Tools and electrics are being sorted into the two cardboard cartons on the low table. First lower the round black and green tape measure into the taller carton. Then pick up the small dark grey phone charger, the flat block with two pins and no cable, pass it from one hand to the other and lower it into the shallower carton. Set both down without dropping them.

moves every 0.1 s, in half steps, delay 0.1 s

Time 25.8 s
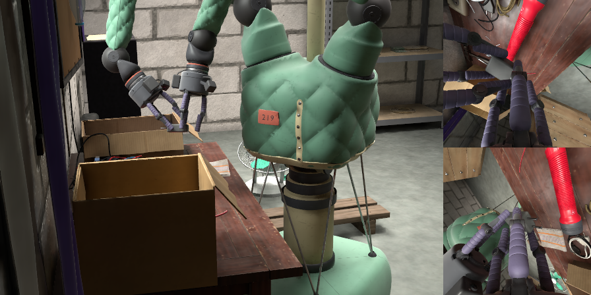C516 R464601657566571476425564483042e446478703 L474602656481594471552534578042e528470657

hold
hold
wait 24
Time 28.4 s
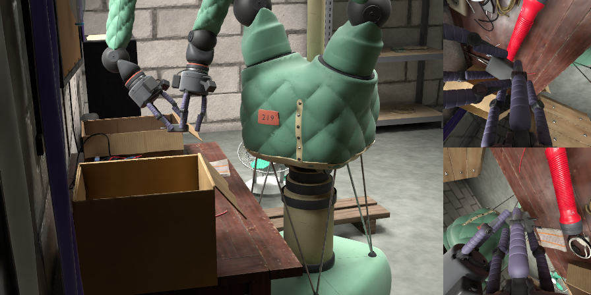C516 R464601657566571476425564483041e446478703 L474602656481594471552534579042e528470657

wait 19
L502498501500500500520
hold
hold
hold
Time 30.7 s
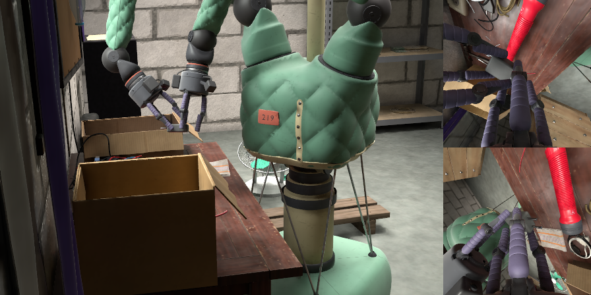C516 R464601657566571476425564483041e446478703 L474602656481594471552534579042e528470657

hold
hold
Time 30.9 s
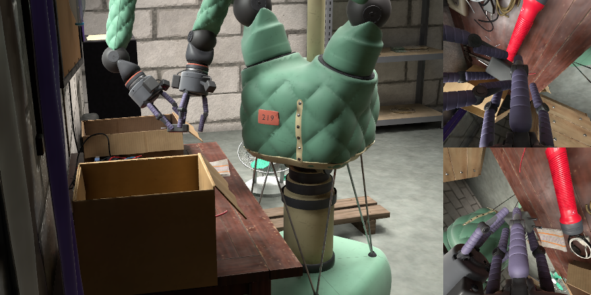C516 R465601657566571476425564483041e446478703 L474602656481594472552534579062e528470657

R500500500 L503494500
R492514501502502501500 L506480505
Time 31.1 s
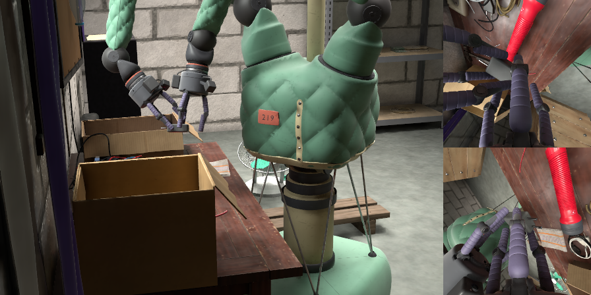C516 R465601657566571476425564483041e446478703 L474602656481594472552534579062e528470657

R481530507504506501500 L509462511
R470532541507510498500 L513442516
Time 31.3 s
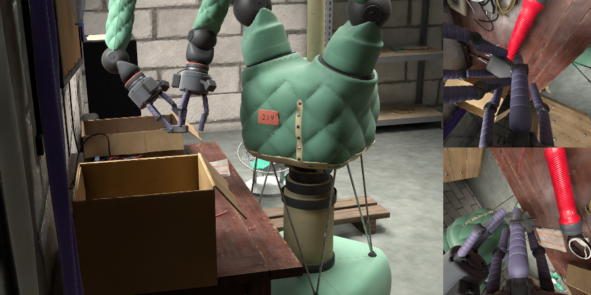C516 R463603657566571476425564484041e445480703 L474600657481594472552534578062e529469658

R463522579510514498500 L516430521
R463508616511518496500 L516432521
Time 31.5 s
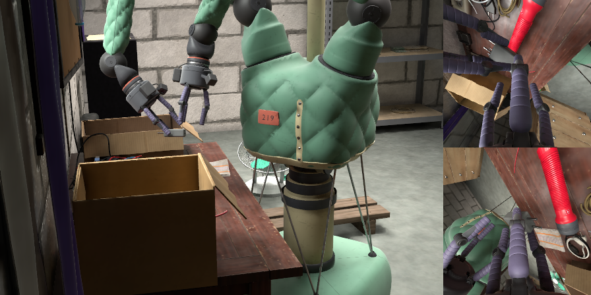C516 R460605662565571475425565488041e444482706 L475595658481594472552534578062e532465659

R465498636513518498500 L514444517
R468494644513516498500 L509464511
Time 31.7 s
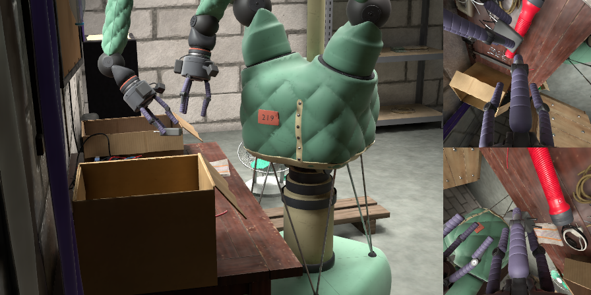C516 R458606669565572474425565493041e443482709 L476591660481594471552534578062e534463660

R467492646513516498500
R467492646514516496500
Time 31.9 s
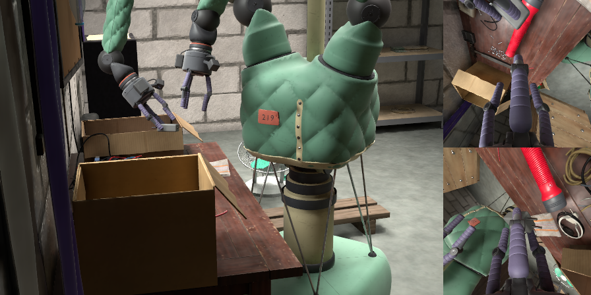C516 R455605681564572473425566499041e444481716 L476589660481594471552534578062e536461660

R467490646514516496500 L503496500
R466490647514516496500
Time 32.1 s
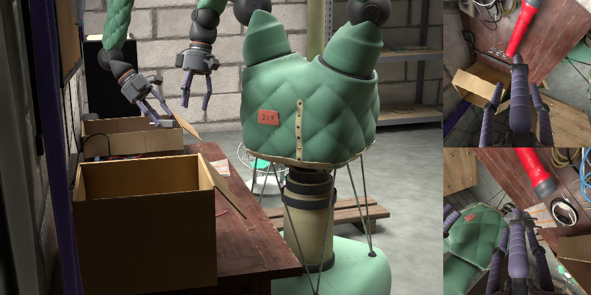C516 R452605692563572472426567504041e444480723 L476588660481594472552534579062e537460660

R467490649513516498500
R467492649513516498500
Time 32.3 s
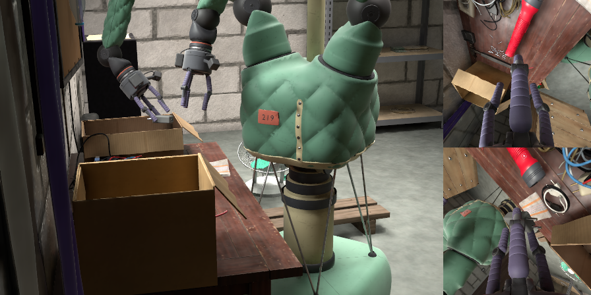C516 R449605704563573472427567510041e445480729 L476588660481594472552534579062e537460660

R467492649513516498500
R467498649514516496500
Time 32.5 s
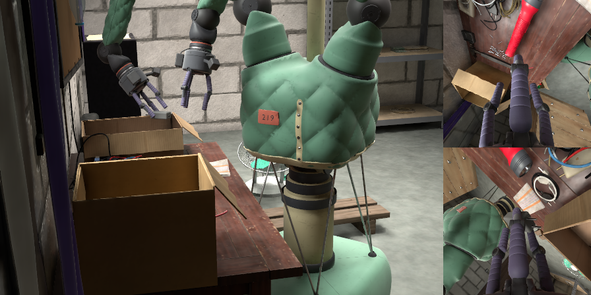C516 R446604715562573471428567516041e446480735 L476588660481594472552534579062e537460660

R467506646514516496500
R468524644514518496500
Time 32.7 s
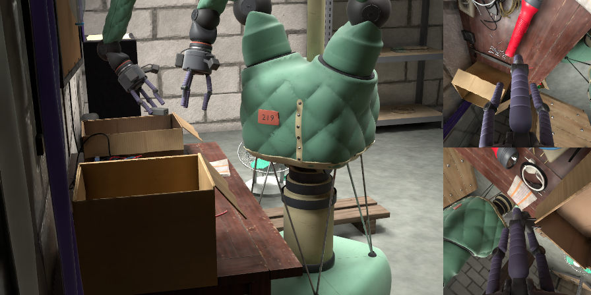C516 R444604727561573470429567521041e447481740 L476588660481594472552534579062e537460660

R469546634514518496500
R476576614511514496500
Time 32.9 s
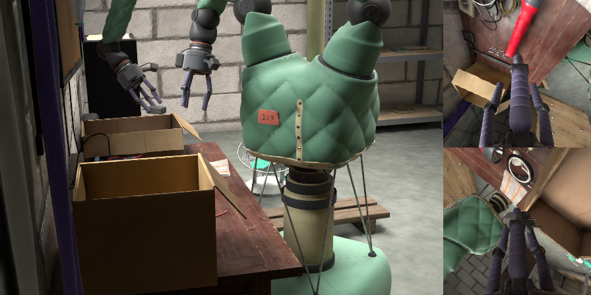C516 R441606738560574470431567527041e447484745 L476588660481594472552534579062e537460660

R481604587
R491626553
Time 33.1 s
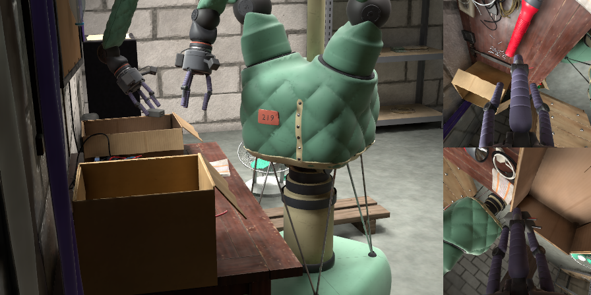C516 R438612747560574469434568532041e446490750 L476588660481594472552534579062e537460660

R495638527
R501634508
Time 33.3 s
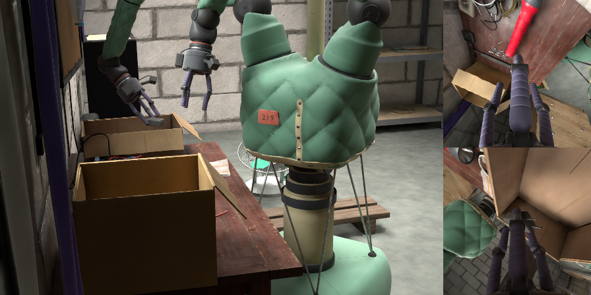C516 R437623752560574469434568533041e444500754 L476588660481594472552534579062e537460660

R502622501
R501594498
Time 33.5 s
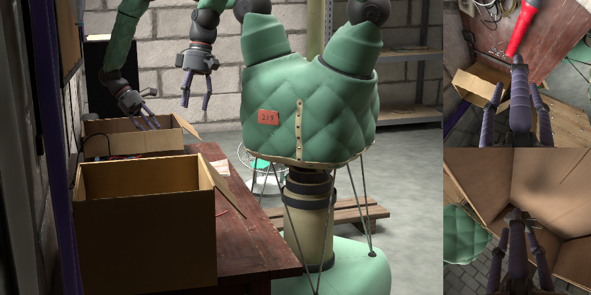C516 R437636753561574470434568533041e441514755 L476588660481594472552534579062e537460660

R501568498
R501546498
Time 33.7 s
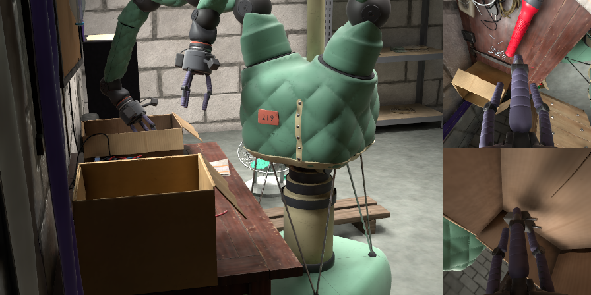C516 R437641752560574470434568533041e440518755 L476588660481594472552534579062e537460660

R503532500
R503520500
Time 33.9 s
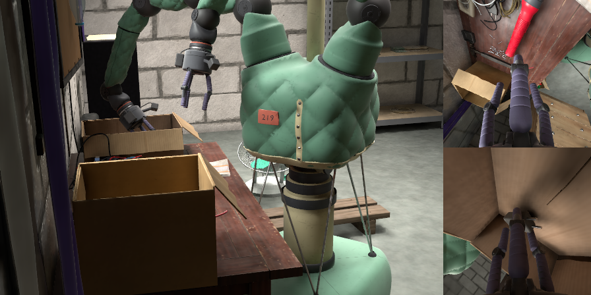C516 R437645752560574470434567533041e440522755 L476588660481594472552534579062e537460660

hold
hold
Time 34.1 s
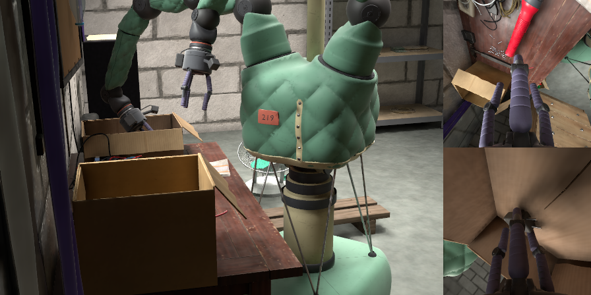C516 R437647752560574470434567533041e440525755 L476588660481594472552534579062e537460660

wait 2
R502496501
hold
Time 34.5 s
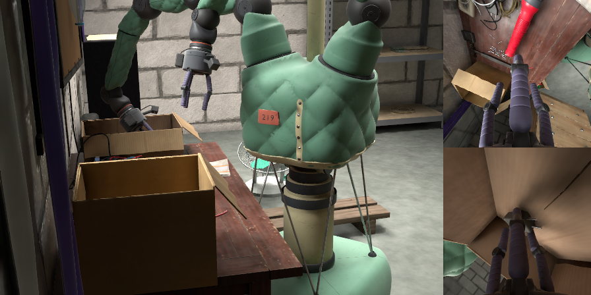C516 R437647752560574470434567533041e440525755 L476588660481594472552534579062e537460660

hold
hold
R501498498500500500519
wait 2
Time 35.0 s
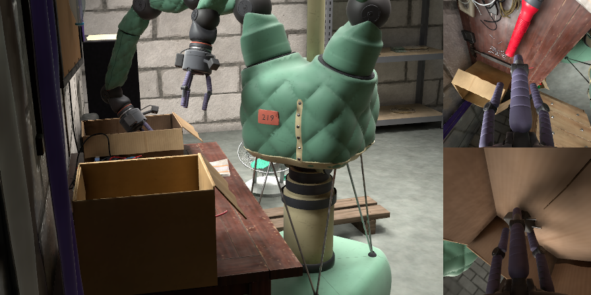C516 R437647753560574470434567533041e440525755 L476588660481594472552534579062e537460660

hold
R503496500
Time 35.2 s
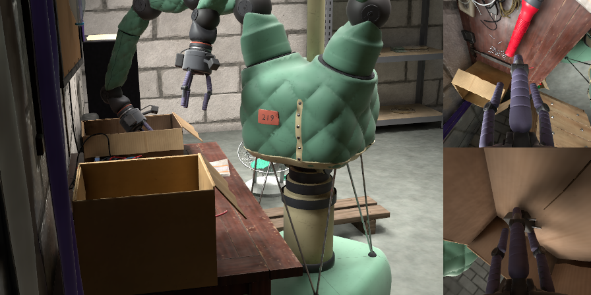C516 R437647752560574470434567533049e440525755 L476588660481594472552534579062e537460660

hold
R502488501
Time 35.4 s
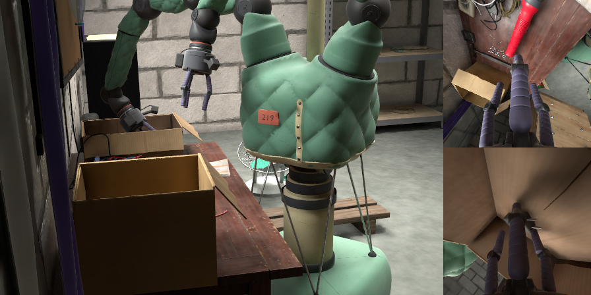C516 R437647752560574470434567533060e440525755 L476588660481594472552534579062e537460660

R502472501
R500446500
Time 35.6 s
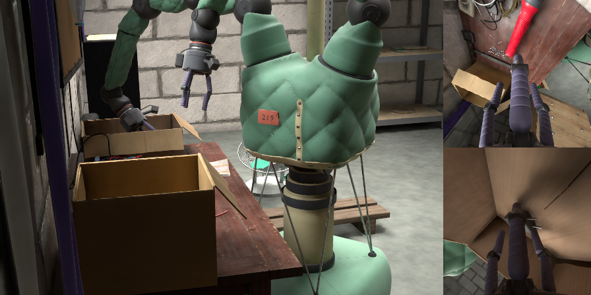C516 R437647752560574470434567533060e440524755 L476588660481594472552534579062e537460660

R501414498
R501386498
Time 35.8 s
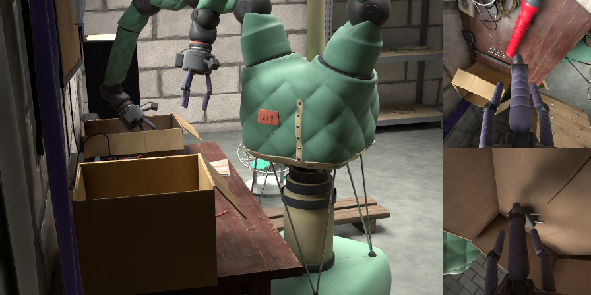C516 R437641752560574470434567533060e440518755 L476588660481594471552534579062e537460660

R503368500
R502360501
